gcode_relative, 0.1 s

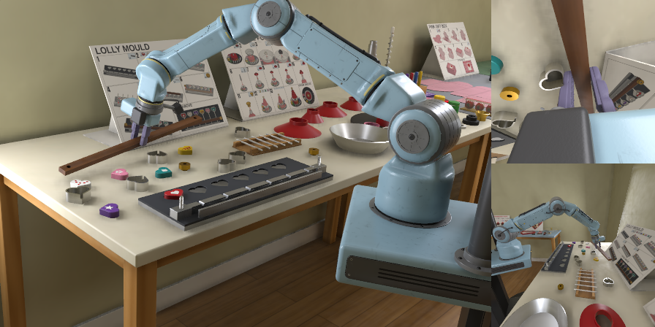R 737 -158 836, 23 -7 -97, 91 -33 24, 23. Base. Camera 145 1149 1303, 22 -91 -34, -96 -26 7

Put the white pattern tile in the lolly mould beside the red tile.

G91 G1 X-1.9 Y-10.6 Z-1.6 A1.8 B2.0 C-0.9 S0.0
